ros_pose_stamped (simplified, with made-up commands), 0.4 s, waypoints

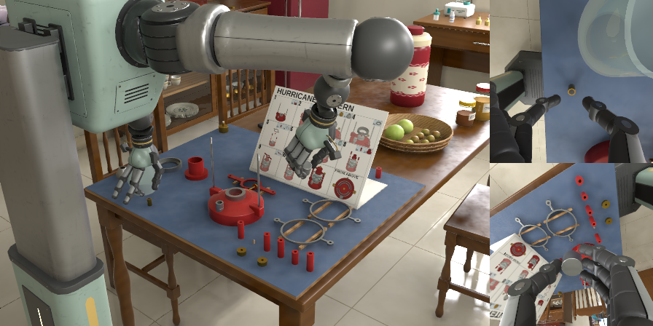R 429 -269 266, 13 35 -93, -94 35 0, 27, tips 0 -22 145, 23 20 147, 0 23 147, -23 20 147. L 322 235 72, 0 0 -100, 100 0 0, 32, tips 0 26 145, 23 -103 129, 0 -24 147, -23 -99 132. Base. Camera -554 -956 863, 67 60 -44, 66 -75 -3
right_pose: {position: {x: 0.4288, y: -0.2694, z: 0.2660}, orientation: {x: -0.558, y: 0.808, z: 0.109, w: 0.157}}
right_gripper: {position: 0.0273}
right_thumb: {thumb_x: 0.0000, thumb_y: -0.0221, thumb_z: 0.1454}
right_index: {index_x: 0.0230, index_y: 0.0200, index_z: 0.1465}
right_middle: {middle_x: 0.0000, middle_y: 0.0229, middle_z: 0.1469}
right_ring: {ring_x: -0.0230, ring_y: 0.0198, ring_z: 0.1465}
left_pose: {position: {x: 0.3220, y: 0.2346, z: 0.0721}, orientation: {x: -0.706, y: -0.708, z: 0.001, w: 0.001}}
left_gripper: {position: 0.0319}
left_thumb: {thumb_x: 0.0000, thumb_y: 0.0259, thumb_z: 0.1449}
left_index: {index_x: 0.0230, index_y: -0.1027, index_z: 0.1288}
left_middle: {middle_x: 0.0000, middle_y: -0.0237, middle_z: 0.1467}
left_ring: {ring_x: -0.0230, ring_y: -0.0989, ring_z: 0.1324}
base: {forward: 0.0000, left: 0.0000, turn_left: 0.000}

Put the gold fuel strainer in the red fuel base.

right_pose: {position: {x: 0.4288, y: -0.2693, z: 0.2660}, orientation: {x: -0.558, y: 0.808, z: 0.109, w: 0.157}}
right_gripper: {position: 0.0121}
right_thumb: {thumb_x: 0.0000, thumb_y: -0.0205, thumb_z: 0.1451}
right_index: {index_x: 0.0230, index_y: 0.0194, index_z: 0.1469}
right_middle: {middle_x: 0.0000, middle_y: 0.0196, middle_z: 0.1463}
right_ring: {ring_x: -0.0230, ring_y: 0.0192, ring_z: 0.1469}
left_pose: {position: {x: 0.3220, y: 0.2346, z: 0.0401}, orientation: {x: -0.709, y: -0.706, z: 0.001, w: 0.001}}
left_gripper: {position: 0.0320}
left_thumb: {thumb_x: 0.0000, thumb_y: 0.0256, thumb_z: 0.1453}
left_index: {index_x: 0.0230, index_y: -0.1025, index_z: 0.1292}
left_middle: {middle_x: 0.0000, middle_y: -0.0232, middle_z: 0.1466}
left_ring: {ring_x: -0.0230, ring_y: -0.1034, ring_z: 0.1280}
base: {forward: 0.0006, left: 0.0000, turn_left: 0.000}
